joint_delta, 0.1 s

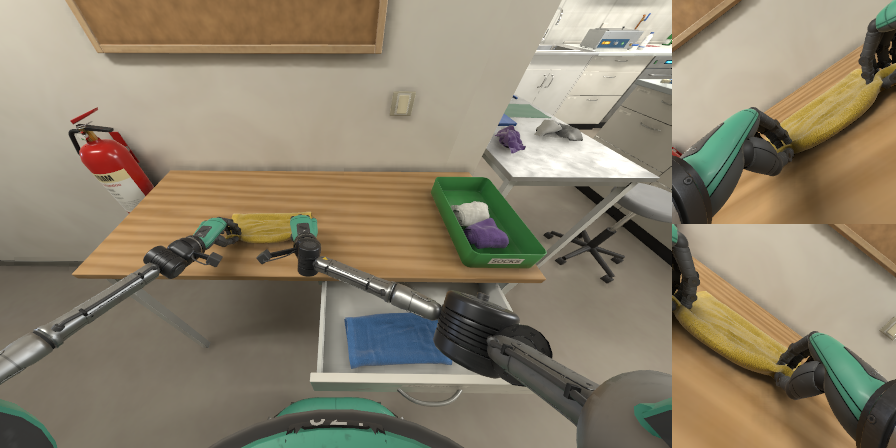R joints 44 3 -72 66 -25 -47 84, 581 122 845, 47 16 -87, 86 13 49, 4, tips 17 41 123, 22 60 126, 4 58 125, -13 54 122, -27 55 109. L joints 17 55 -36 86 32 -7 31, 572 319 844, 46 -19 -87, -87 12 -49, 3, tips 17 -41 122, 22 -59 125, 4 -59 125, -13 -55 122, -28 -55 109. Torso joints 326. Base. Head 0 43. Camera 105 0 1384, 70 0 -72, 0 -100 0

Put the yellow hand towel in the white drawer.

R520511519545617459410496t501516494i499486495m500495498r500500499l499500500 L572560427540573428509497t500485494i499512496m500506497r500501499l500500500 B500500500
